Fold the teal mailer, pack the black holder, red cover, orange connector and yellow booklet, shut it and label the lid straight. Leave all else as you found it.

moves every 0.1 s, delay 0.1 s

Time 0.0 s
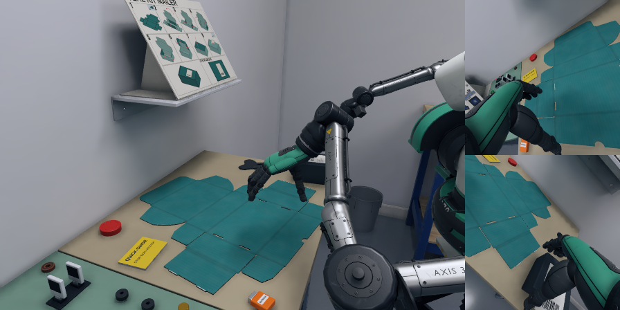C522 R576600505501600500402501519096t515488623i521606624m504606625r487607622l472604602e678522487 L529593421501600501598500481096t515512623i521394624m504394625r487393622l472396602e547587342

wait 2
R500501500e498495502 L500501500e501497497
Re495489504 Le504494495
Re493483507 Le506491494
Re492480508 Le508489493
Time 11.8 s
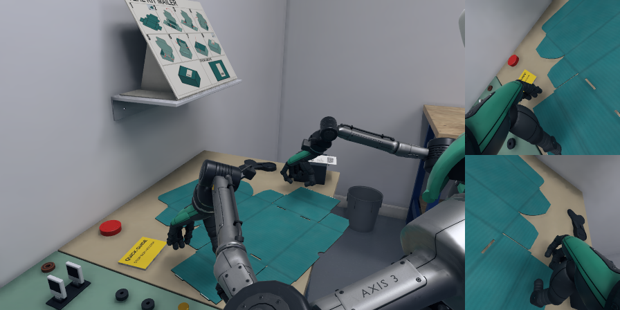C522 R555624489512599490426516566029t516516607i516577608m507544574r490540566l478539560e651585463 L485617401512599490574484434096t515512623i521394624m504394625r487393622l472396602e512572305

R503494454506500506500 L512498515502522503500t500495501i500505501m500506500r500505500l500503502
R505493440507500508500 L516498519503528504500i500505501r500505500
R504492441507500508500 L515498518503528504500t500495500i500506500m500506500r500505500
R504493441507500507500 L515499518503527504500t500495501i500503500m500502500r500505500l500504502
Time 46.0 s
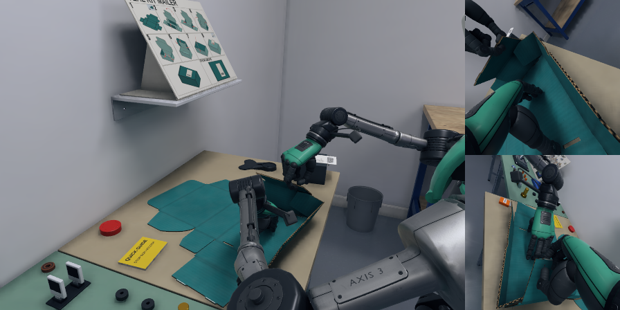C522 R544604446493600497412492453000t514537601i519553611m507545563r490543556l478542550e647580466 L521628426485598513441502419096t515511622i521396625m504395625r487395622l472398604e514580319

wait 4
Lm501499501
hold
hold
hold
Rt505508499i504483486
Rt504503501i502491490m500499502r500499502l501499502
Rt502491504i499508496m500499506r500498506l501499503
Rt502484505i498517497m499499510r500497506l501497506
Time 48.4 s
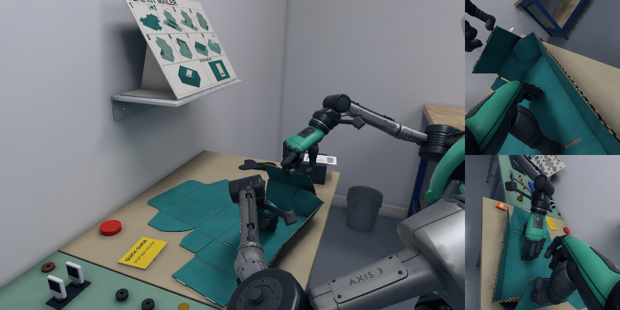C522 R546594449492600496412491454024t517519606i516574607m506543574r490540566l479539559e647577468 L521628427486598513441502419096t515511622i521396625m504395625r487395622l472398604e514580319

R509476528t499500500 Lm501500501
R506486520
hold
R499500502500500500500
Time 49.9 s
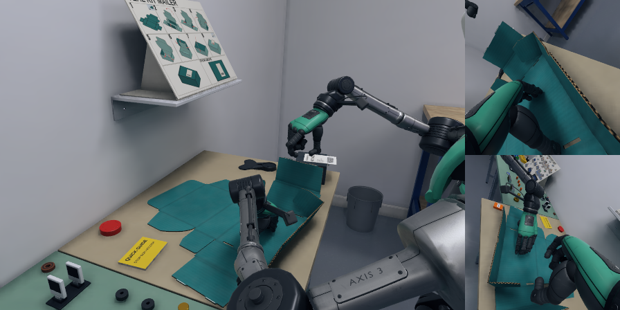C522 R549586457492600496412491454024t516519606i516574607m506543574r490540566l479539559e649573470 L521628427486598513441502419096t515511622i521396625m504395625r487395622l472398604e514580319

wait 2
Li501498499
Lm502499502
hold
Li501497498
hold
Li501496498m501499501
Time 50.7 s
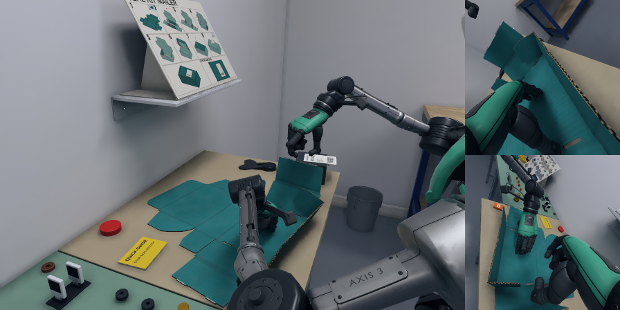C522 R549586457492600496412491454024t516519606i516574607m506543574r490540566l479539559e649573470 L521627427486598513441502419096t515511622i521396625m504396626r487395622l472398604e514580319

Li500495497
hold
Ri500501501 Li500494497m501499500
Rt501497507i500506509m500500508r500499503
Rt502488515i501517516m499506527r500497518l501496509 Li501494497
Rt501477516i502525514m498532545r497518545l500505534 Li501494497
Rt498475509i504520507m498554539r496557551l496535547
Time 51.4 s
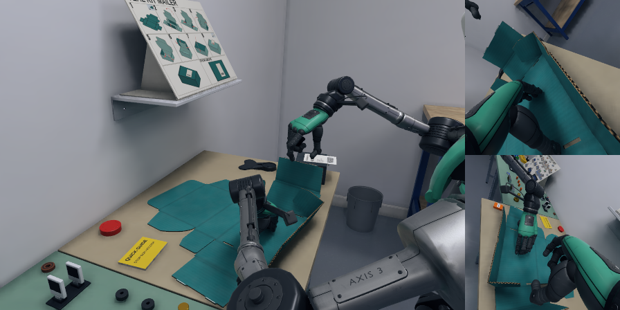C522 R549586457492600496412491454040t518511618i516588622m505545595r490537579l480536566e649573470 L521628427485598513441502419096t515511622i521395624m504395625r487395622l472398604e514580319

Rt500481502i504509502m499548521r497561534l490564531
Rt498491499i503504499m500527504r500546508l494555508
Rm500515500r501519498l498529495
Rr501508498l501509496
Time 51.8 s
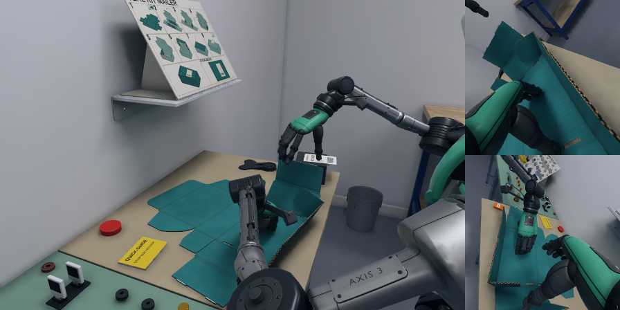C522 R549586457492600496412491454096t516488623i521602626m504601625r487603622l472599605e649573470 L521628427485598512441502419096t515511622i521394624m504395625r487395622l472398604e514580319

Rl500504498
Rt500502501i500501500m500498500r500499500l500501499 L500513499
Rt500507501i500495500m500491500r500492500l500496502 L500494499
R497501502500499500500t500511501i500491500m500488500r500488500l500493504 L499471499m501500502
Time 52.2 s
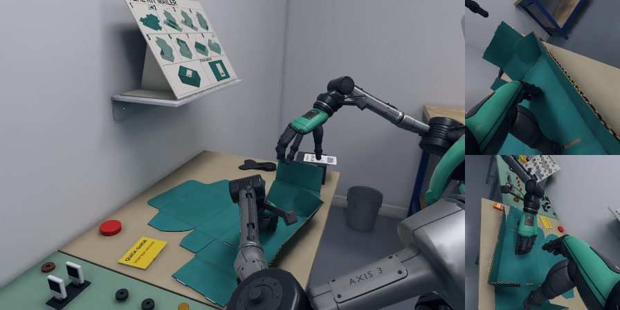C522 R549586457492600496412491454096t515489623i521601626m504604625r488605622l472602603e649573470 L521628426486598512441501419096t515511622i521393624m504395625r487395622l472398604e514580319

R484502498505490502500t500513501i500490500m500488500r500489500 L490451500500499498500t501499501i501497499
R469503492512479505500i500498499m500495500r500496500l500495502 L479447497501497496500t497502501i500501501m499501500
R459511488515473506500i500498500m500496500r500496500 L462462493502495493500t497503501i499503501m499501499
R458520489515473506500t500497499i500500499m500499500r500497500l500497501e459497492 L447478490503494491500
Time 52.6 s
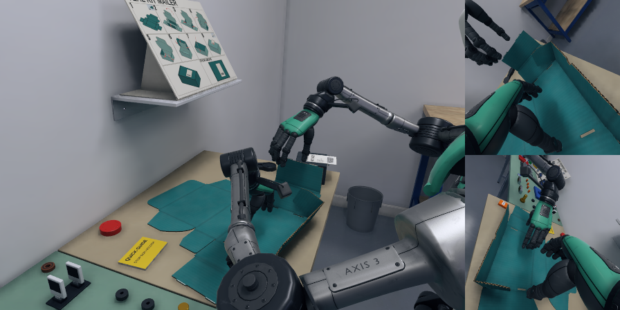C522 R541587456488599504422493437073t515504626i521592626m504592625r488593622l472594607e642573470 L516610426489599512443503418096t517509624i522393624m504395626r487395622l472398604e512575319

R468537493511480504500t500508501i500490500m500494500l500498501 L439490489504493490500
R482550497507488503500t500502500i500499500m500499500 L438492490504493490500
R494560500t500512500i500495501m500497500 L440493490504493490500
R499561500501499501500t500493499i500503500m500501500 L443492490504493491500
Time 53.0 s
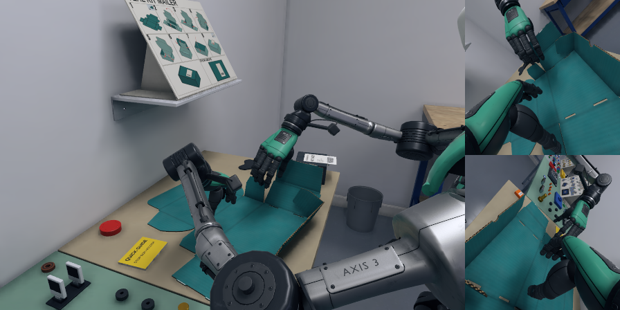C522 R529606454481597514441500419064t515508625i521587626m504588625r488590622l472592608e631577465 L489605421504598517454517413096t516510624i521396625m504396626r487395622l472398604e510572320

R501561501t500496499i500501500 L457495492503494493500
R500558500i500503500 L475498496502496496500
R500545500i500502500m500501500 L491500498
R500527500
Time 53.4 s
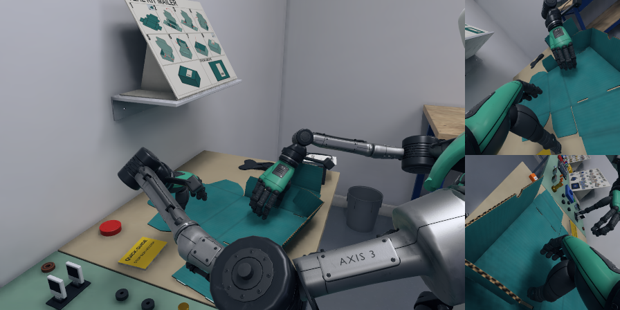C522 R529627454481597514441500419069t515504625i521589626m504589625r488590622l472592608e632583462 L477604419510597521460523411096t516510624i521396625m504396626r487395622l472398604e510571323

R502515500
Ri501501500
hold
hold
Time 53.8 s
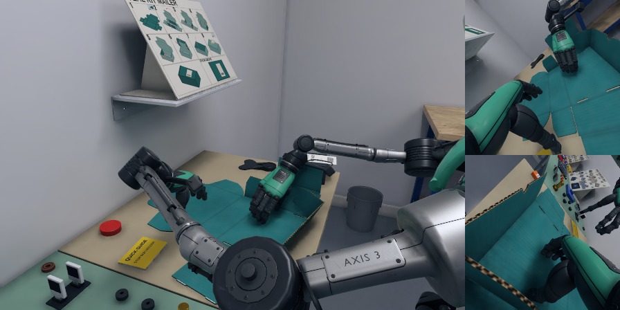C522 R529628453479597514441499419070t513504624i519588625m504589625r488590622l472592608e633585460 L478603419509597521460523411096t516510624i521396625m504396626r487395622l472398604e510571323

R501514502i503502500 L498501502
hold
Rt503501501i503502500 Li499500500m500514499r500506500l499500500
Lt500501500i497499500m500540488r500533497l501517506
Lt499502499i495499499m501555465r502560472l505547499
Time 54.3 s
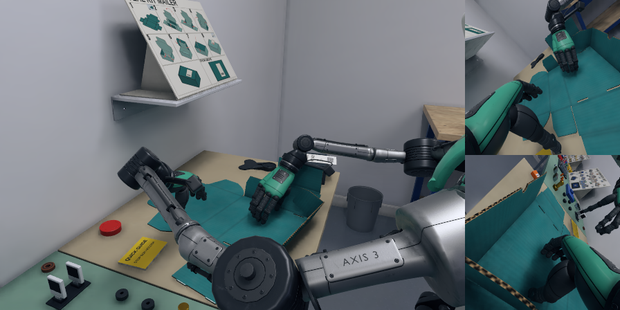C522 R529628454479597514441499419070t514504624i520588625m504589625r488590622l472592608e633585460 L477603419509597521460523411096t516510624i520396625m504400625r487397622l472398604e510571323

Ri503502500 Li496499499m502540456r502552452l507559472
Lm502518468r503526451l504540452
Rt503501500 Lt500501500m501504487l501513461
Ri503503501 Lm500502493l500500484
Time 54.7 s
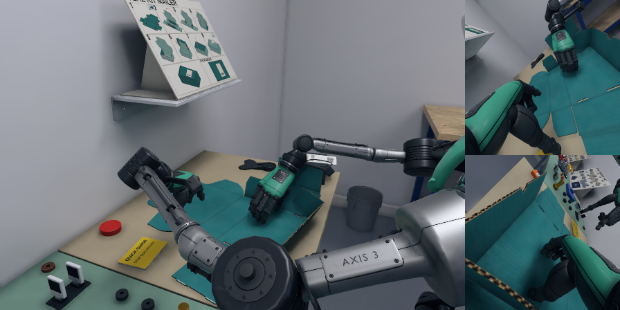C522 R529628454479597514441499420070t515504625i521589625m504589625r488590622l472592608e632585460 L477603419509597521460523411071t515512623i516398625m506455582r490460576l479462579e510571323

Lm500501495l500499494
Lr500500499
L498505502t500495501i499505500l501499497
Ri503503500 L497511502t500490501i499510500
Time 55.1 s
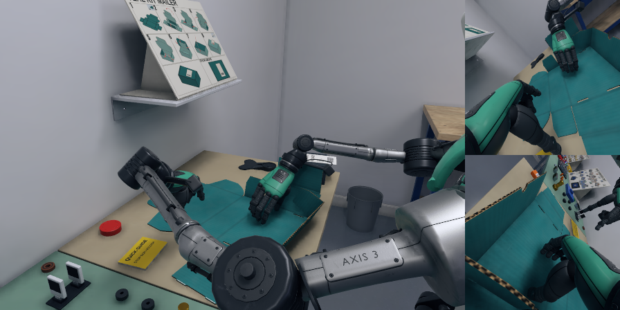C522 R529628454479597514441499419070t515505624i521589625m504589625r488590622l472592608e633585460 L477603419509597521460523411070t515512623i516398625m506457575r490460567l478461561e510571323

L497517502t500487501i500510500
L497520502t500488499i500506498
L498520503t500489493i500507490e501503502
L499520502t500488485i501511482
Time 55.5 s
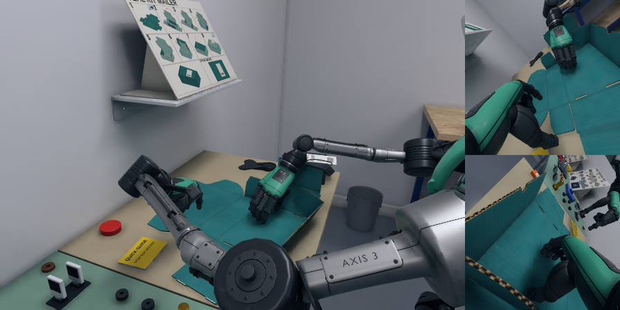C522 R529628454479597514441499420070t515504624i521589625m504589625r488590622l472592608e633585460 L477609419509597521460523411050t515498624i515410625m506457575r490460566l479461560e510573324

L498519502t501490484i501509484
L499520502t500496491i500503492
L498519502t500497498i500500501m500500499
L498520501t500492499i501506500m500500497r500500498l500500498
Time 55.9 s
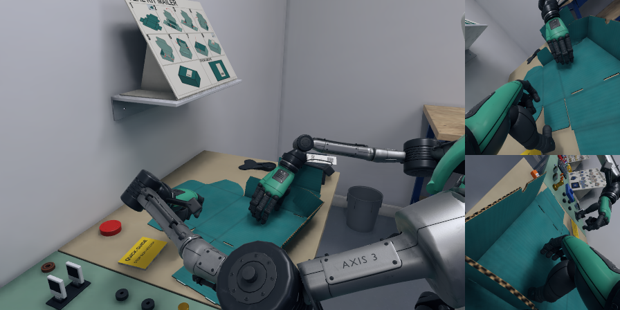C522 R529628454479597514441499420070t515504624i521589625m504589625r488590622l472592608e633585460 L477616420509597521460523411031t516485608i516422608m506457575r490460566l479461560e511574325

Rt503500500 L499520501t500499499i500502499m500500499r500499500l500501500
L499520502t500495498i501506497m500500499r500500499l500500499
L499518502t500503499i500497499m500500502r500500501l500500501
L499518502m500500501
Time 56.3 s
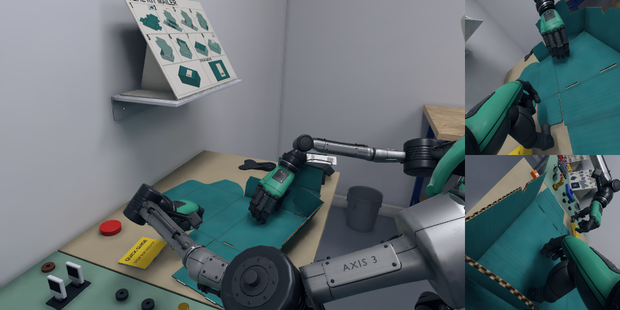C522 R529628454479597514441499419070t515504624i521589625m504589625r488590622l472592608e633585460 L477624420509597521460523411025t516481607i516426607m506457573r490460565l479461559e513577327

L500516503
L500512503
L499507502
L499506502
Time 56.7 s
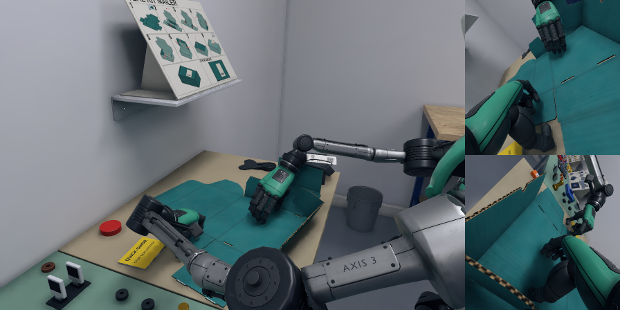C522 R529628454479597514441499419070t515504624i521589625m504589625r488590622l472592608e633585460 L477630420509597521460523411029t516484607i516423607m506457574r490460566l478461559e514579328

L499506502
L500506502
L500508502
Rt503500501i504504501
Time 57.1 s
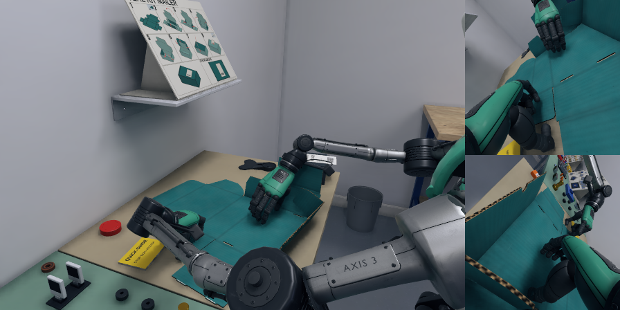C522 R529628454479597514441499419070t515504624i521589625m504589625r488590622l472592608e633585460 L477631421509597521460523411029t516483607i516423607m506457574r490460566l478461559e514579329

hold
Ri504504500
Rt502500500i502506499 L499507502500501499500
Rt501507500i501500500m500498500
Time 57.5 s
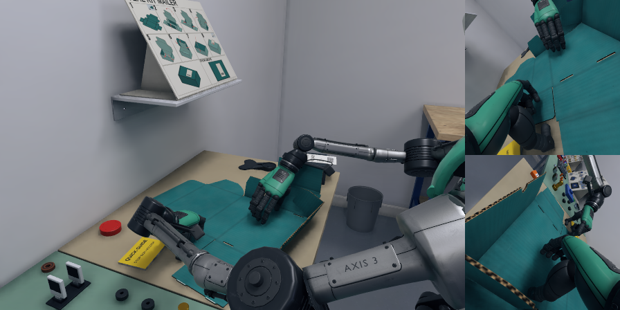C522 R529628454479597514441498420069t515505625i521589626m504589625r488590622l472592608e633585460 L477631420508598520460522411029t516483607i516423607m506457574r490460566l478461559e514579329

Rt501515499i500496500m500496499
Ri500495500 L500507502
Rt502510500i501495500m500499500 L501506504
Rt502505500m500501500 L503505507
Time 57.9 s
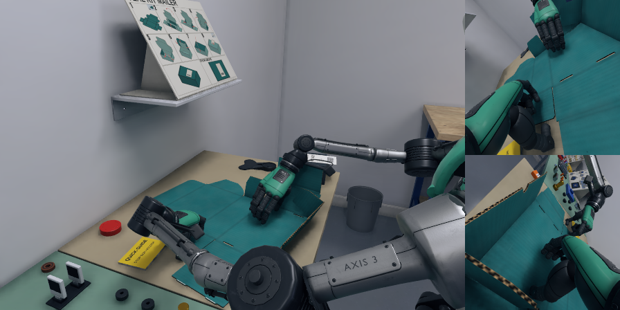C522 R529628454479597514441499419063t513509624i519590625m504586625r488590622l472592608e633585460 L477631421508598520460522411029t516483607i516423607m506457574r490460566l478461559e514579329

Rt503502501i502497501m500502501 L504504510t501501501
Rt502501500 L504503510
Rt502500500i502499500m500502500 L503503507
Rt502499500 L502503505t501500500
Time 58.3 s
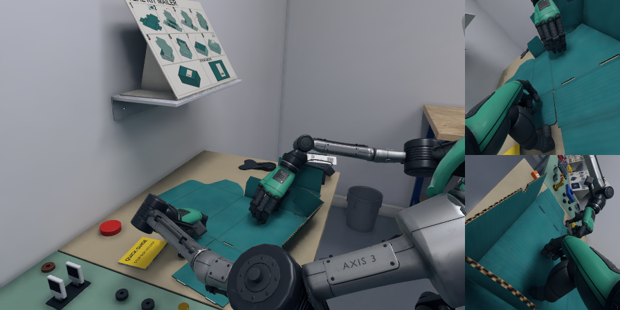C522 R529628453479597514441498419066t513507624i519588625m504588625r488590622l472592608e633585460 L479630423509598520460522411031t516485607i516423607m506457574r490460566l478461559e514579330

hold
hold
Rt502499501i501501501 L502499504t501498499
L502495504
L502488505503500498500
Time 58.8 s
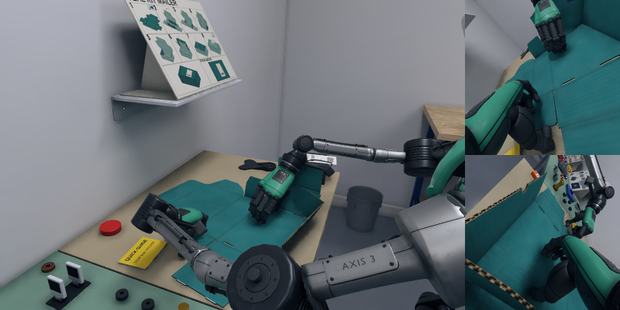C522 R529628453479597514441499419066t513507624i519587625m504589625r488590622l472592608e633585460 L479630423509598520460522411031t516486608i516423607m506457574r490460566l478461559e514579330

L503483507505500497500t502497499
L505481508507500496500
L506481510508500496500t502496498e499500494
L505488509506500497500e500500496
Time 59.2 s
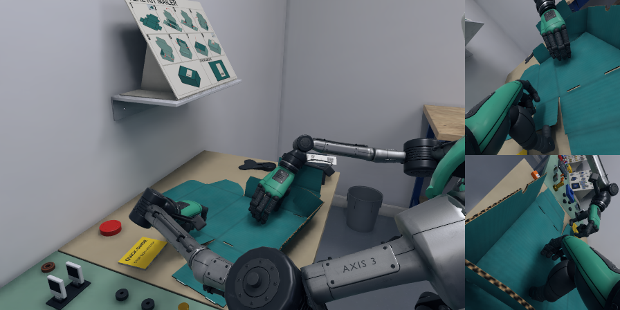C522 R529628453479597514441499419066t513506624i519587625m504589625r488590622l472592608e633585460 L479624424511596526460528413031t516485608i516423607m506457574r490460566l478461559e514579329

L504496507503500498500t502496498
Ri502502500
hold
Lt501500500
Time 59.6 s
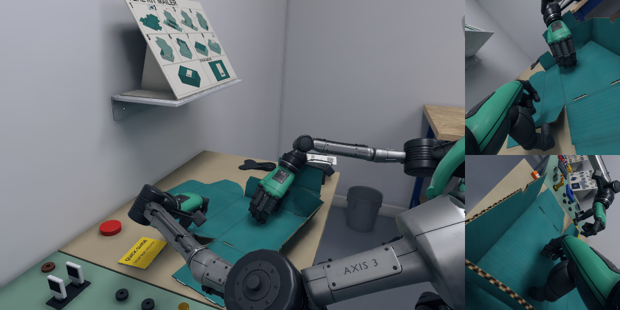C522 R529628453479597514441499419066t513506624i519587625m504589625r488590622l472592608e633585460 L480619425514594531461534414027t516482606i516423607m506457574r490460566l478461559e513578327

hold
L499508500502500499500t501501500
L492514490504500498500
L489522486
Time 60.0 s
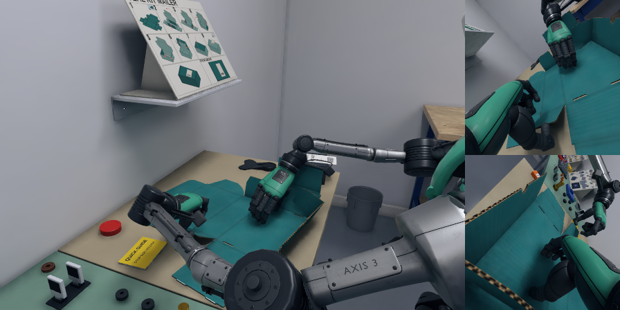C522 R529628453479597514441499419066t513507624i519587625m504589625r488590622l472592608e633585460 L480620425514594532461534415028t516482606i516423607m506457574r490460566l478461559e514579327

L491525491499500500500t500501500
L497522500496500501500
L501513505t499501501
L504502509
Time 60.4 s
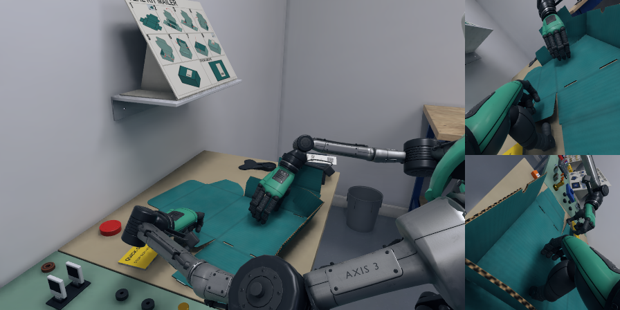C522 R529628453479597514441499419066t513507624i520588625m504589625r488590622l472592608e633585460 L478628421515594532461535415028t517483606i516423607m506457574r490460566l478461559e515581328

L507495513t499501500
L509490517503500499500
L510484519508500496500
L512478521508500496500
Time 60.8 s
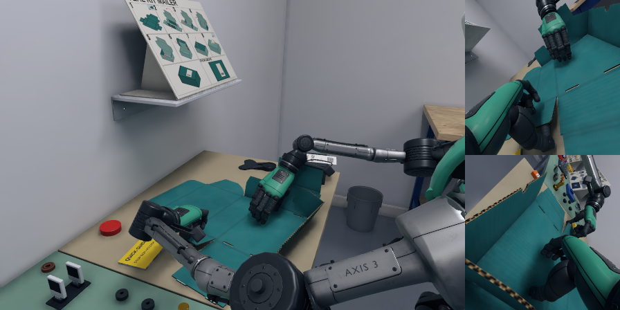C522 R529628453479597514441499419066t513507624i520588625m504589625r488590622l472592608e633585460 L481626426515593534462537415029t516484607i516423607m506457574r490460566l478461559e516582329

L516474525e498496504
L520478532496500502500e496490510
L524489537490500504500e497488520
L525505539485500506500
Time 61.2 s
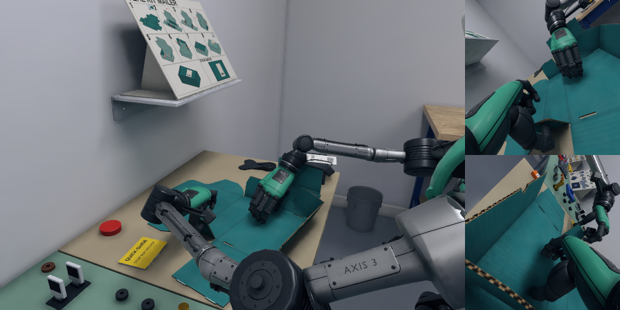C522 R529628453479597514441499419066t513507624i520588625m504589625r488590622l472592608e633585460 L487617434517592537462540417029t516484607i516423607m506457574r490460566l478461559e515580331

L523519537481500508500
L518526529484500508500
L511523519491500505500
L504517510
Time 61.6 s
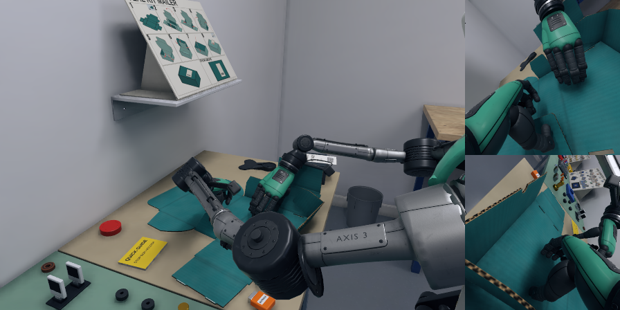C522 R529628453479597514441499419066t513507624i520588625m504589625r488590622l472592608e633585460 L497622448507599515459517410029t516484607i516423607m506457574r490460566l478461559e516575345

L500509505t501499500
hold
hold
L499502501
